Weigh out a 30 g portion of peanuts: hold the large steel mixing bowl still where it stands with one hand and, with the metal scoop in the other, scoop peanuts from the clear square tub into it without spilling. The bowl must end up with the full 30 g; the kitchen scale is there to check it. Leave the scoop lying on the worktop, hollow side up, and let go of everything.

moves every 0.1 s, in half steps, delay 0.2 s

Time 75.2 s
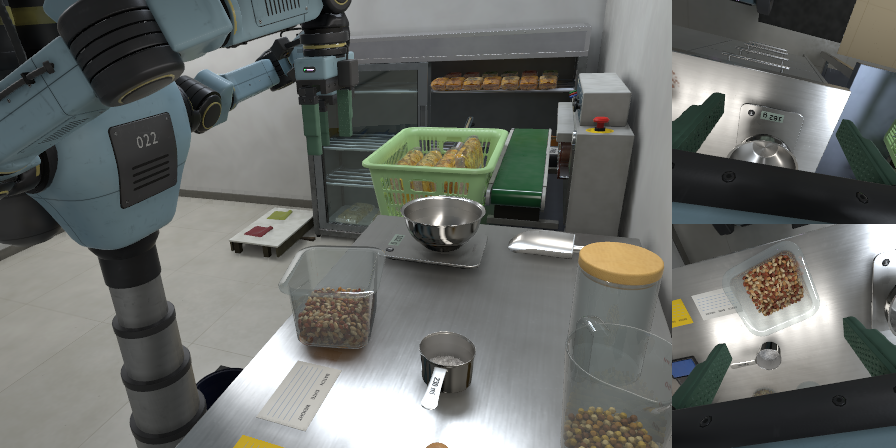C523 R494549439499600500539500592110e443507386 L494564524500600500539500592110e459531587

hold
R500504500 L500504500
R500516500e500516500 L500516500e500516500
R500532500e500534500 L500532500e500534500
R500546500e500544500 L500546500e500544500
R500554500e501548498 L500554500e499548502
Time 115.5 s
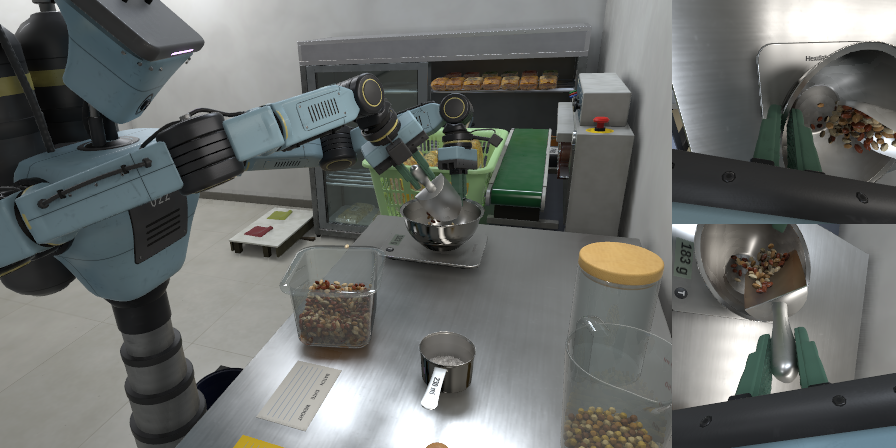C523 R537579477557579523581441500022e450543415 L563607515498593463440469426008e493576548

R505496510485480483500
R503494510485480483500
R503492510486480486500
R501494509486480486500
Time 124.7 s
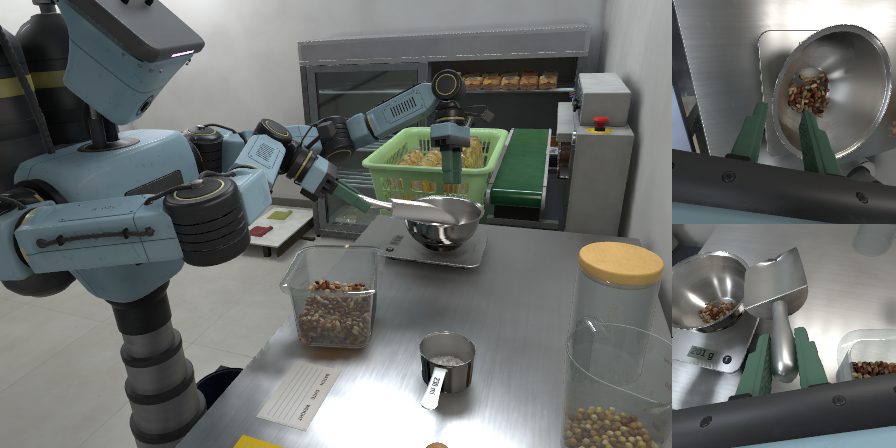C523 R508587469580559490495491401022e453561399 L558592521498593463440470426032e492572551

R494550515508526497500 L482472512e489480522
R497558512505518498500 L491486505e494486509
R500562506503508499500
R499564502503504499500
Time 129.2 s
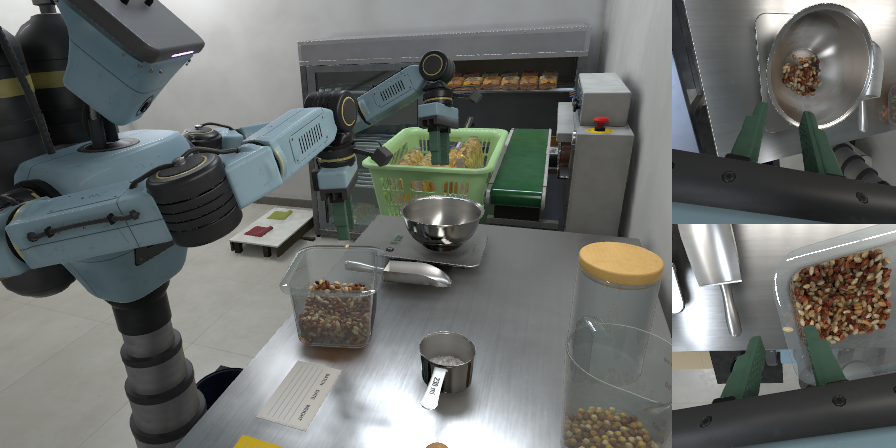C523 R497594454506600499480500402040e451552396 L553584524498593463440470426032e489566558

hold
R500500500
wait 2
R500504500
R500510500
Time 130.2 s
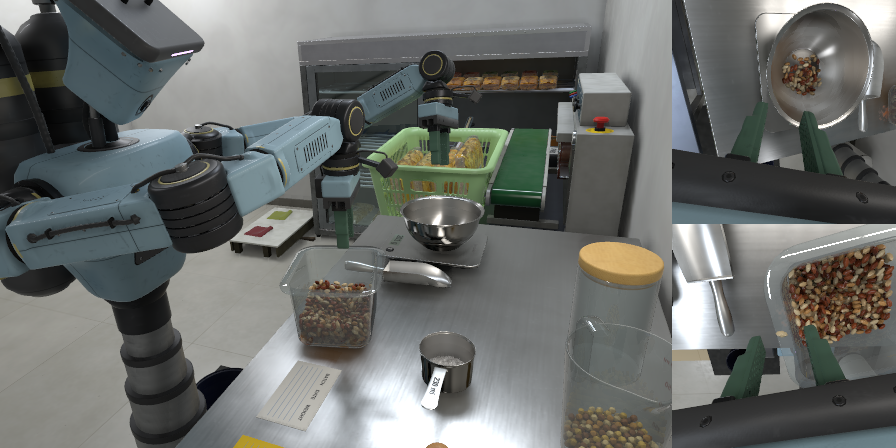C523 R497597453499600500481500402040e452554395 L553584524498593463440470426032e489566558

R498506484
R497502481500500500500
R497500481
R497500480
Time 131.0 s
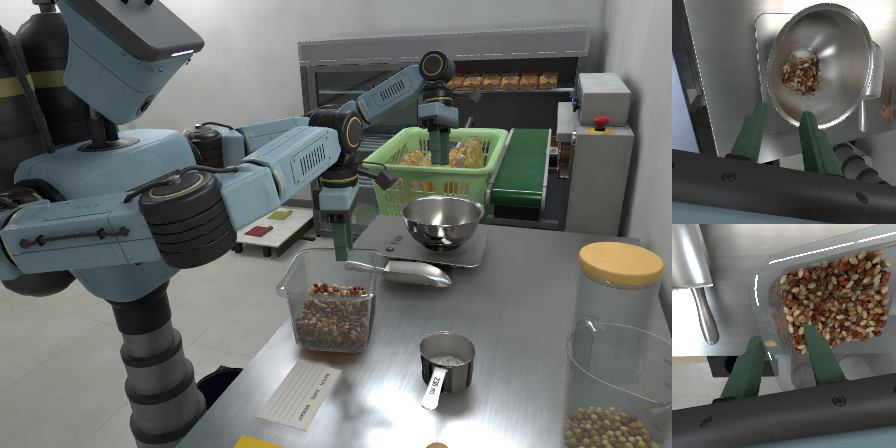C523 R496600446500600500480500402040e450556388 L553584524498593463440470426032e489566558

R487442473510500495500
R484430464518500492500
R480428458523500492500
R480430458523500492500
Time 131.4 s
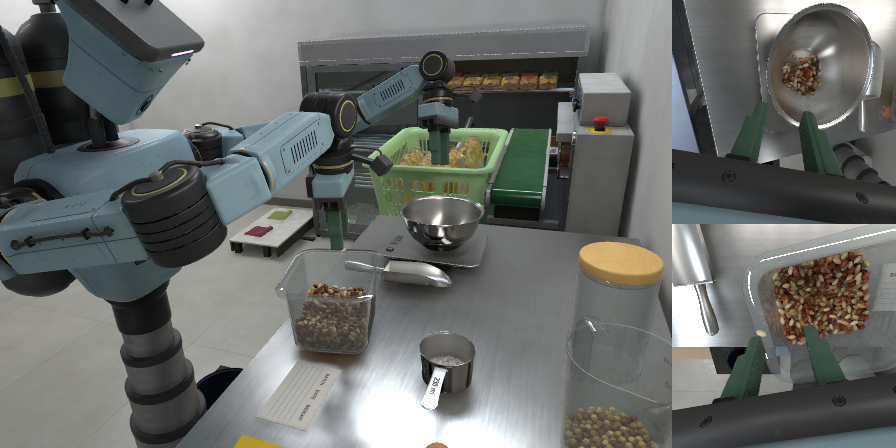C523 R494590442502600505480505402040e448552382 L553584524498593463440469426032e489566558

R485446468516500493500
R489462479510500495500
R495482490
R499494497502500501500
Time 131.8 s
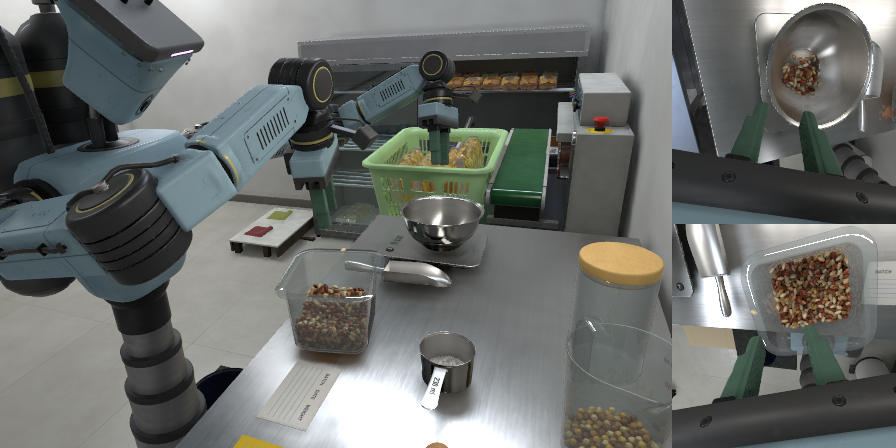C523 R490576433509598520481521404040e442549369 L553584524498593463440470426032e489566558

hold
hold
R501506503497494501500
R502510507496488500500
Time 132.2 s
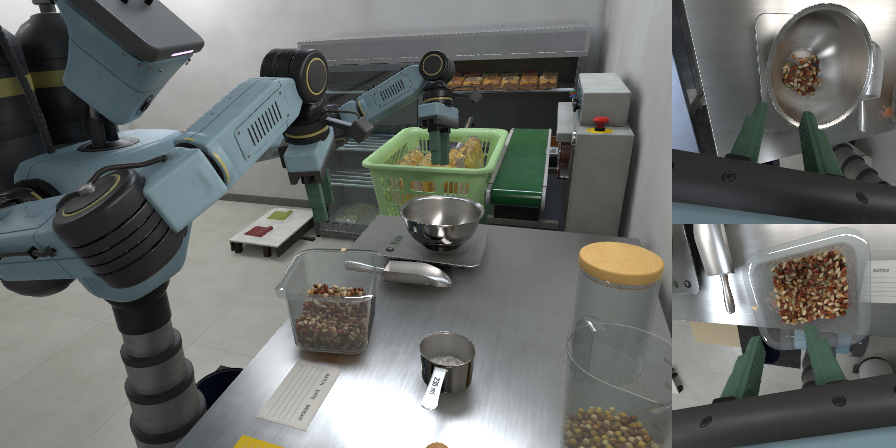C523 R489573432510597522481524405040e440549367 L553584524498593463440470426032e489566558

R505518515494480500500
R508522518491472501500
R509526521489468500500
R511526521489466500500
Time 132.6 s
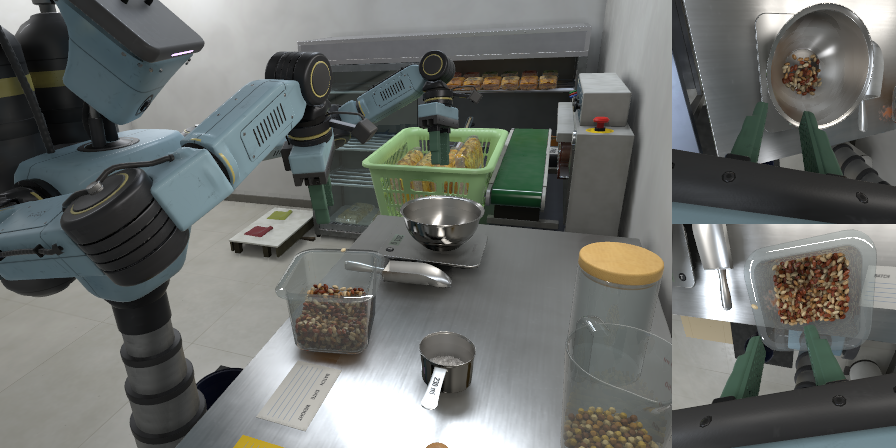C523 R490576434508598520489521403040e442549369 L553584524498593463440470426032e489566558

R510526523489466500500
R508526523489466500500
R508526523489466500500e511496532
R511528521487466499500e508488533
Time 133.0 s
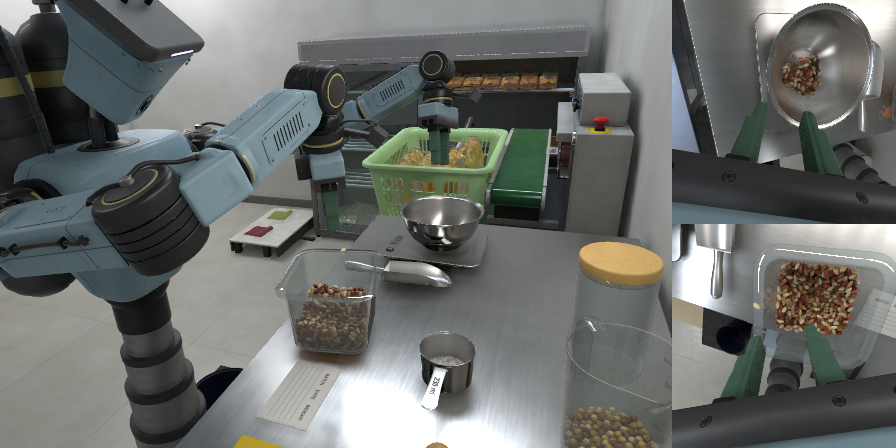C523 R492581438503599514515513402040e446551377 L553584524498593463440470426032e489566558

R511526521488466497500e511492537
R508526523489466500500e510502534
R510530519491472501500
R509534516494478500500
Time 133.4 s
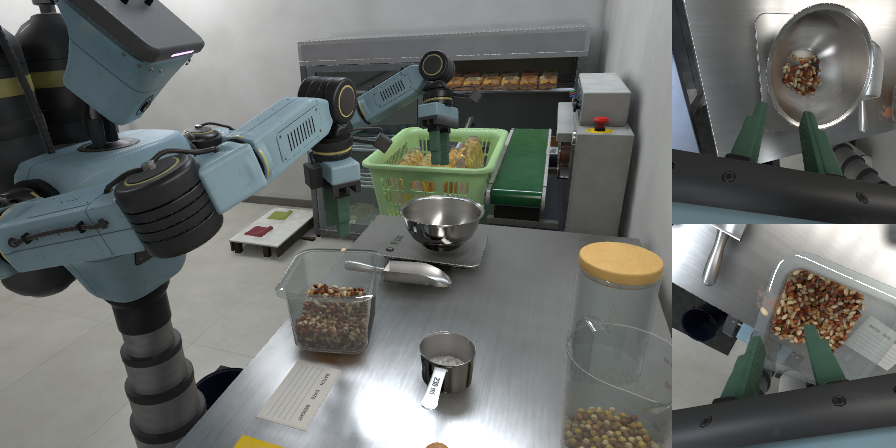C523 R494587443500600505540504408040e448549384 L553584524498593463440470426032e489566558

R506536513496486499500
R503534508498494499500
R501528503
R501522503
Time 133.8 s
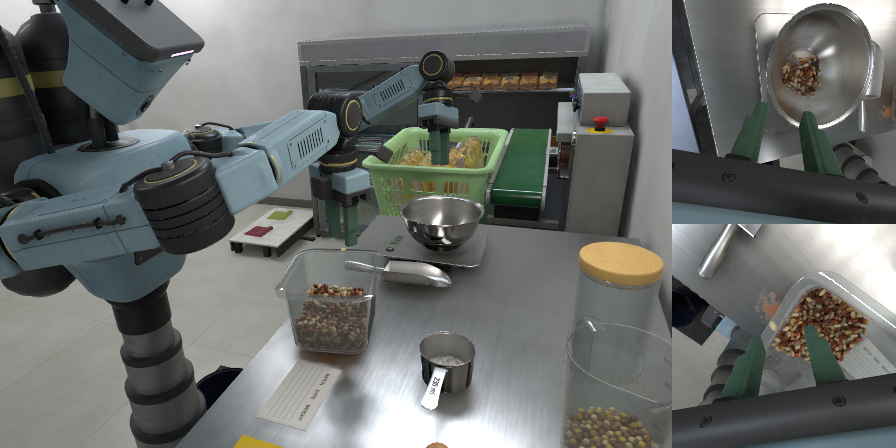C523 R496594447500600500555500417040e450552390 L553584524498593463440470426032e489566558

R502514501
R500506500
hold
hold
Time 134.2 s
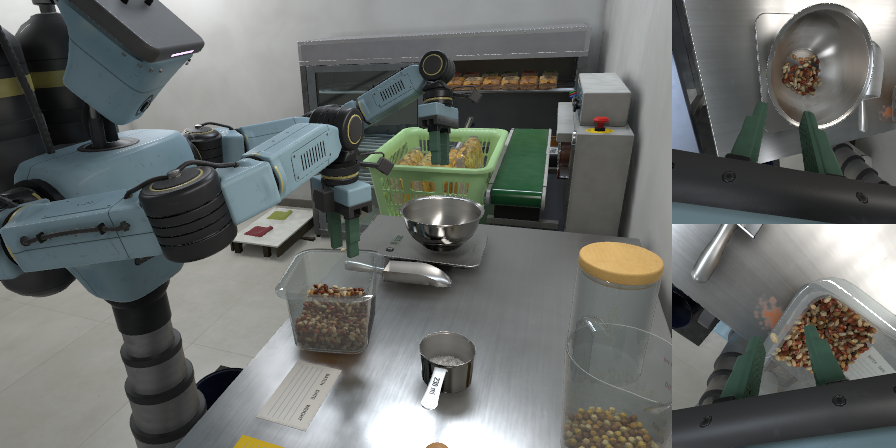C523 R496599448500600500556500417040e451555390 L553584524498593463440470426032e489566558

R501500498
R503500497
R506500491
R507500488
R510498485
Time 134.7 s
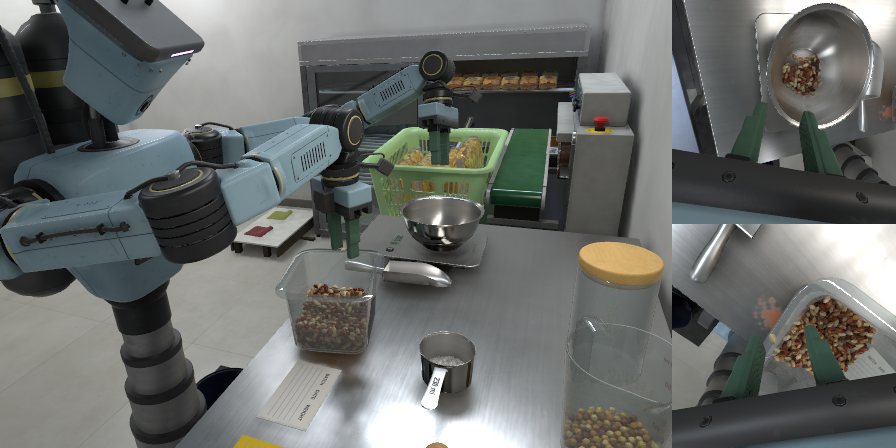C523 R496600447500600500556500417040e451555389 L553584524498593463440470426032e489566558

R511498483
R511500483
R511500483
R510496485
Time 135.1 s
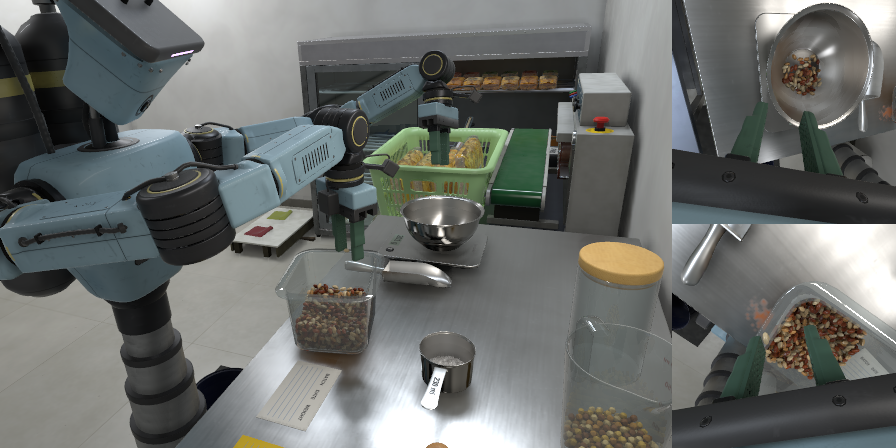C523 R498599444500600500556500417040e450555388 L553584524498593463440470426032e489566558

R510488487
R503472486503500499500
R496456483505500498500
R484442476511500494500
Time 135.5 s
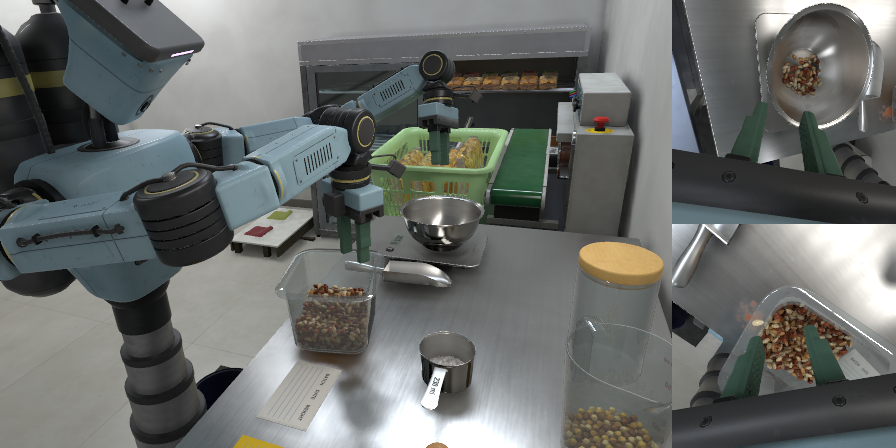C523 R500598440500600500556500417040e450554387 L553584524498593463440470426032e489566558

R471432469518500492500
R465428463523500492500
R463430462523500492500
R472446472517500494500
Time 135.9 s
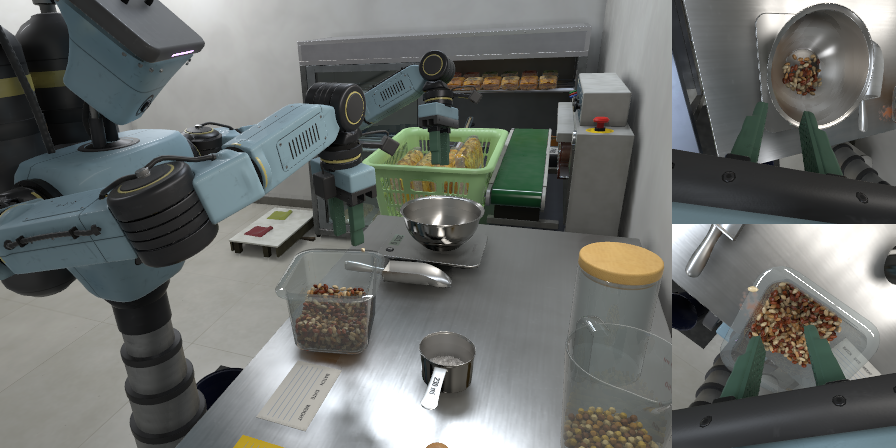C523 R497586435504600508556505417040e446550378 L553584524498593463440469426032e489566558

R481462482510500497500
R490482492504500500500
hold
R501500498
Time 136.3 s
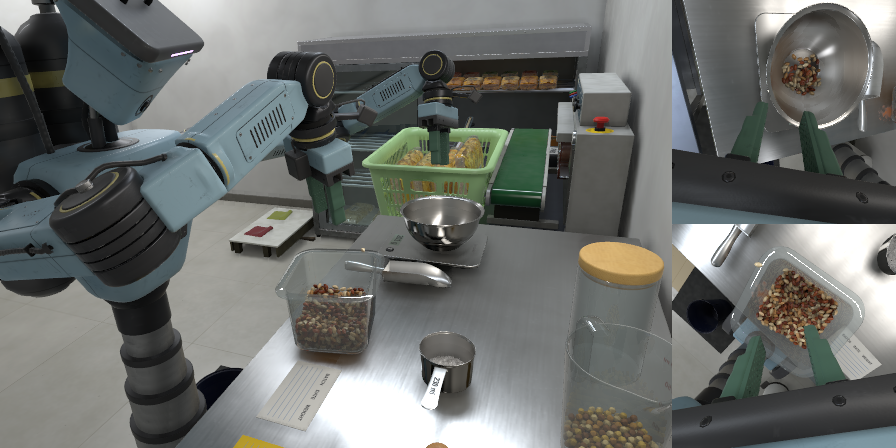C523 R491574429509597521556512418040e440548366 L553584524498593463440470426032e489566558

hold
R501500503500498500481
R502504505498494499500
R507508509498490499500
